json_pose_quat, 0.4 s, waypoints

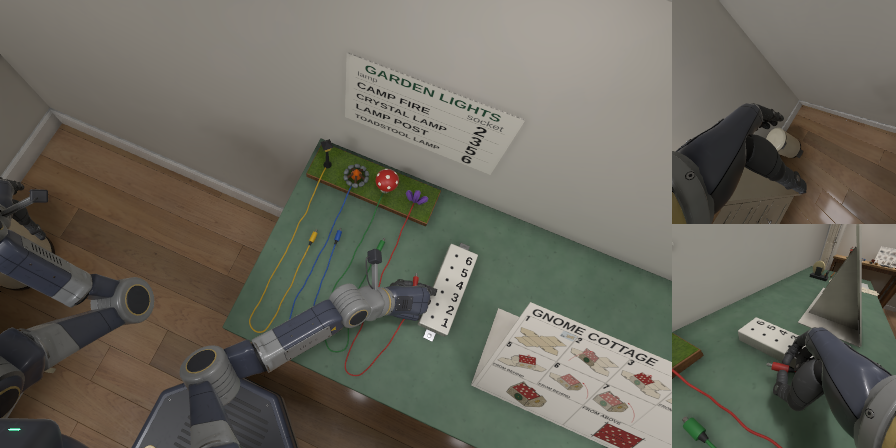R 611 -355 42, 50 -2 -86, 18 -98 13, 2, tips 18 33 107, 19 56 108, 6 45 64, -10 42 57, -22 41 51. L 368 417 265, 6 1 -100, -54 -84 -4, 96, tips 15 12 123, 21 -106 124, 4 -106 125, -13 -107 122, -28 -104 102. Base. Camera 276 -305 1287, 30 14 -94, 42 -91 0
{"right": {"position": [0.611, -0.355, 0.042], "rotation": [0.039, 0.960, 0.102, 0.258], "gripper": 0.002, "thumb": [0.018, 0.033, 0.107], "index": [0.019, 0.056, 0.108], "middle": [0.006, 0.045, 0.064], "ring": [-0.010, 0.042, 0.057], "little": [-0.022, 0.041, 0.051]}, "left": {"position": [0.368, 0.417, 0.265], "rotation": [0.014, -0.959, 0.281, -0.027], "gripper": 0.096, "thumb": [0.015, 0.012, 0.123], "index": [0.021, -0.106, 0.124], "middle": [0.004, -0.106, 0.125], "ring": [-0.013, -0.107, 0.122], "little": [-0.028, -0.104, 0.102]}, "base": [0.000, 0.000, 0.000]}

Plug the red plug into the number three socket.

{"right": {"position": [0.614, -0.367, 0.088], "rotation": [0.122, 0.923, 0.274, 0.241], "gripper": 0.000, "thumb": [0.018, 0.038, 0.105], "index": [0.019, 0.052, 0.105], "little": [-0.021, 0.041, 0.052]}, "left": {"position": [0.367, 0.417, 0.265], "rotation": [0.015, -0.959, 0.281, -0.028]}, "base": [0.000, 0.000, -0.001]}
